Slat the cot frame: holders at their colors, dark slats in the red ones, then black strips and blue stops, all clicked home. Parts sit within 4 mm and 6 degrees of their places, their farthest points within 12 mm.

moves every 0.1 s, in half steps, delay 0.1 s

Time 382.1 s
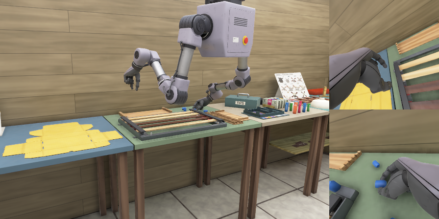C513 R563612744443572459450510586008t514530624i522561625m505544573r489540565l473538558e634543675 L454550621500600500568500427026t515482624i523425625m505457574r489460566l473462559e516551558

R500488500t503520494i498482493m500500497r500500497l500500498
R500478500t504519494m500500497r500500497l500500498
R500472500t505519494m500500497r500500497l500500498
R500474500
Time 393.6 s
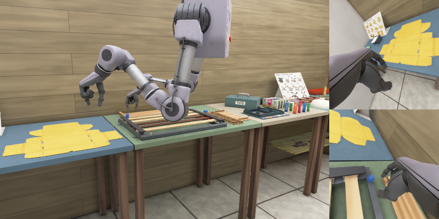C513 R445591671499599488405503530021t515523624i523574627m505543574r489540566l473537559e539545631 L427550503500600500596500471026t515482624i523425625m505457574r489460566l473462559e512551479

R523492549479530515500
R524492547479530513500
R522494543481526513500
R518494535485520509500
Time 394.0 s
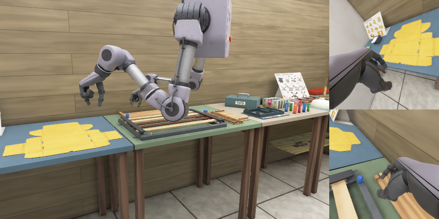C513 R449589681485596474413500549019t515523624i523570625m505543574r489540566l473537559e548542640 L427550503500600500596500471026t515482624i523425625m505457574r489460566l473462559e512551479

R513496523490514507500
R505498512496508504500
hold
hold
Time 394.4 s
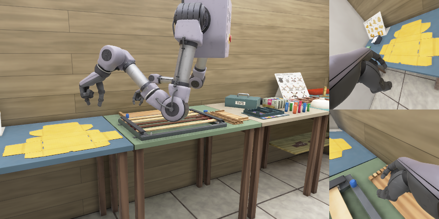C513 R452588686477592469419500559019t515523624i523570625m505543574r489540566l473537559e552540644 L427550503500600500596500471026t515482624i523425625m505457574r489460566l473462559e512551479

hold
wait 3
R502502500
hold
hold
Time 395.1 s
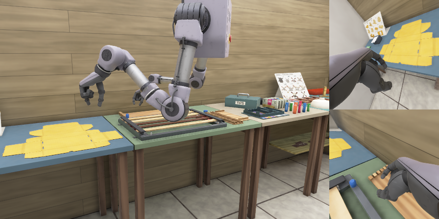C513 R452588686477592469419499559019t515523624i523570625m505543574r489540566l473537559e552540644 L427550503500600500596500471026t515482624i523425625m505457574r489460566l473462559e512551480

hold
B500500499
B503500494
B509501484
B517503472
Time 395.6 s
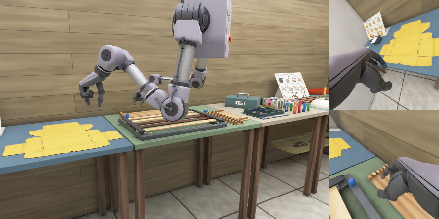C513 R453588687477592469420500559019t515523624i523570625m505543574r489540566l473537559e553540644 L426551504500600500595500470026t515482624i523425625m505457574r489460566l473462559e511551480

B524505460
B530505449
B535506441
B540506433
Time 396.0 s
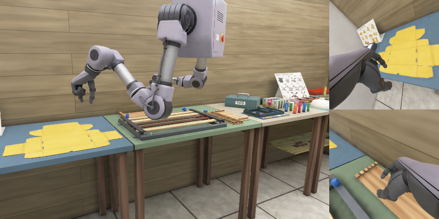C513 R461588700473592473428499569019t515523624i523570625m505543574r489540566l473537559e555540644 L411550522500600500591500458026t515482624i523425625m505457574r489460566l473462559e495551486

B544506427
B546506423
B548507419
B548507419
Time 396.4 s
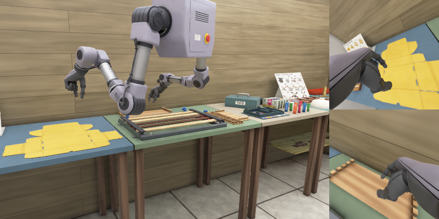C513 R479588720468592479445499583019t515523624i523570625m505543574r489540566l473537559e558540645 L392550557500600500580500440026t515482624i523425625m505457574r489460566l473462559e467551503

B547507420
B546506423
B542506429
B538505436
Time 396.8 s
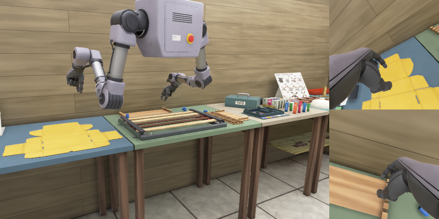C513 R502588736464592487465499594019t515523624i523570625m505543574r489540566l473537559e562540645 L380550597500600500564500423026t515482624i523425625m505457574r489460566l473462559e440551528

B534505442
B528505452
B522504462
B516503474
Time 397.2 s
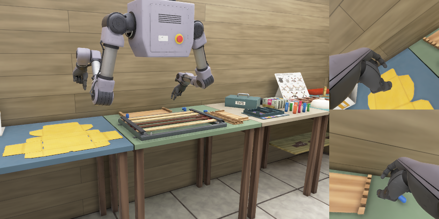C513 R518588743462592493479499598019t515523624i523570625m505543574r489540566l473537559e565540644 L377550624500600500551500414026t515482624i523425625m505457574r489460566l473462559e425551550

B509502485
hold
hold
hold
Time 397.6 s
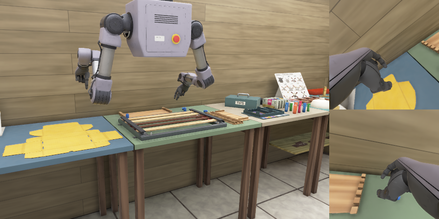C513 R525588745462592495485499599019t515523624i523570625m505543574r489540566l473537559e566540644 L377550634500600500547500412026t515482624i523425625m505457574r489460566l473462559e421551557

hold
hold
hold
R508506502500504504500
R518510505498510508500
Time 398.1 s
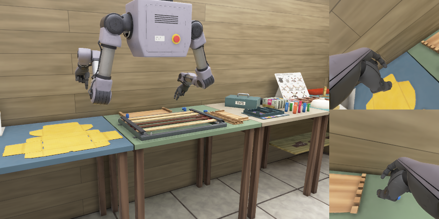C513 R524588745462592495485499599019t515523624i523570625m505543574r489540566l473537559e566540644 L377550634500600501547500412026t515482624i523425625m505457574r489460566l473462559e421551557

R534514510497518516500
R543514514497524520500
R549512517495528522500
R549510515495530524500
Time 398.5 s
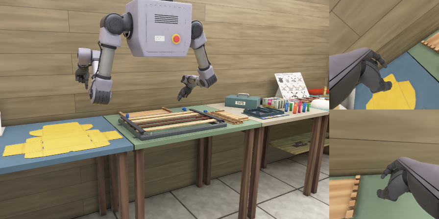C513 R531591747451587499499501600019t515523624i523570625m505543574r489540566l473537559e570539644 L377550634500600501547500412026t515482624i523425625m505457574r489460566l473462559e421551557

R547512514497530524500
R549520515495528522500
R547538514495528522500
R543554514497526522500
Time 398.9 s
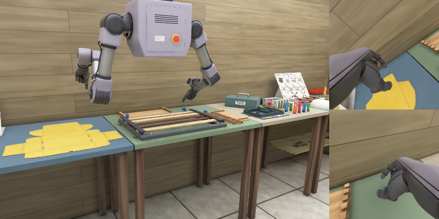C513 R541594751437577507519507598019t515523624i523570625m505543574r489540566l473537559e575536643 L377550634500600501547500412026t515482624i523425625m505457574r489460566l473462559e421551557

R532558508497520516500
R518544507497512510500
R506524502
R502508502500502500500
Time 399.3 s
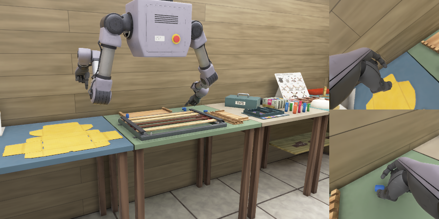C513 R546604753430570514530511595019t515523624i523570625m505543574r489540566l473537559e572536647 L377550634500600501547500412026t515482624i523425625m505457574r489460566l473462559e421551557

R502502500
hold
hold
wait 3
R496508500
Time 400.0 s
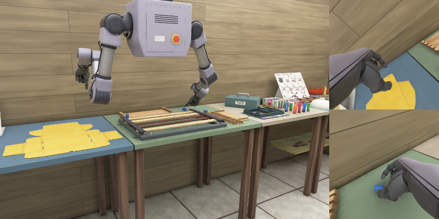C513 R547604753431571514531511595019t515523624i523570625m505543574r489540566l473537559e571536647 L377550634500600500547500412026t515482624i523425625m505457574r489460566l473462559e421551557

R490518499500502500500
R486528501
R484534503500504500500
R486530503
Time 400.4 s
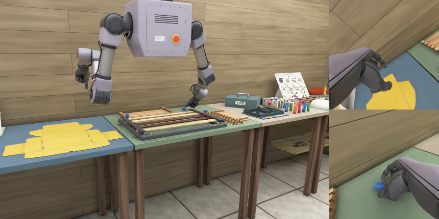C513 R545609753431571515532511594019t515523624i523570625m505543574r489540566l473537559e568537648 L377550634500600500547500412026t515482624i523425625m505457574r489460566l473462559e421551557

R492520502
R498510500
hold
hold
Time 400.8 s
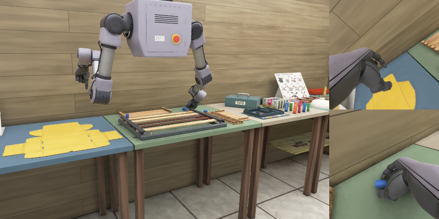C513 R543612754431571516533511594019t515523624i523570625m505543574r489540566l473537559e564537651 L377550634500600501547500412026t515482624i523425625m505457574r489460566l473462559e421551557

R500500500i500499500
Rt500504500i500496500
hold
Rt500504500i500496500
Rt500504500i500496500
Rt500504500i500496500
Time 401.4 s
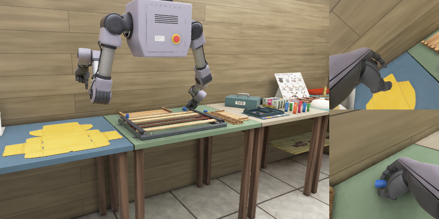C513 R543612754431571516533511594013t515526624i522566625m505543574r489540566l473537559e564537651 L377550634500600500547500412026t515482624i523425625m505457574r489460566l473462559e421551557

Rt500504500i500496500
Rt500499500i500499500
Rt501507498i500493498m500500499r500500499l500500499
Rt502515496i499486495m500500497r500500497l500500497
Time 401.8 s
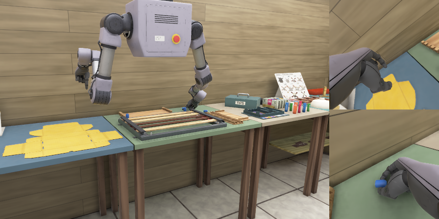C513 R543612754431571516533511594009t515529625i522563626m505543574r489540566l473537559e564537651 L377550634500600500547500412026t515482624i523425625m505457574r489460566l473462559e421551557

R500498500t502520494i498482493
R500490500m500500497r500500497l500500497
R502476498t503519494i498481493m500500497r500500497l500500498
R503454484502496492500m500500497l500500498
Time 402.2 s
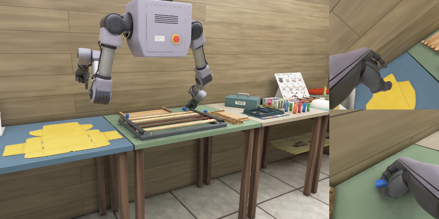C513 R543611754431571516533511594006t513531624i522562625m505544571r489540563l473538556e564537650 L377550634500600500547500412026t515482624i523425625m505457574r489460566l473462559e421551557

R502436466505492482500m500500497r500500497l500500498
R501436448505490472500
R501438438506488468500t505519494m500500497r500501497l500501498
R502448432508486466500
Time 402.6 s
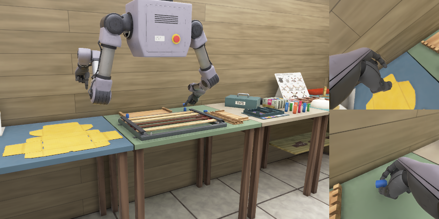C513 R544600747439578515529505595006t513531624i522561625m505544567r489540559l473538554e574539638 L377550634500600500547500412026t515482624i523425625m505457574r489460566l473462559e420551557

R504460432508486464500m500500497r500501498l500501498
R502474432508486464500
R502486432508486464500
R502494430506486464500t505519494m500501499r500502499l500501499
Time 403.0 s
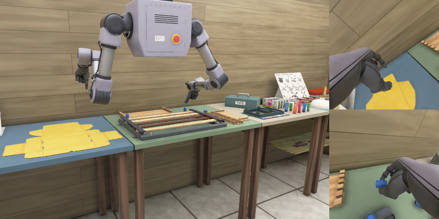C513 R545592733460590515520493598006t513531624i522561625m505544564r488541557l473539552e584538625 L377550634500600500547500412026t515482624i523425625m505457574r489460566l473462559e420551557

R502498430506486464500
R504500432506486466500
R504502432506486466500
R502500432506486464500
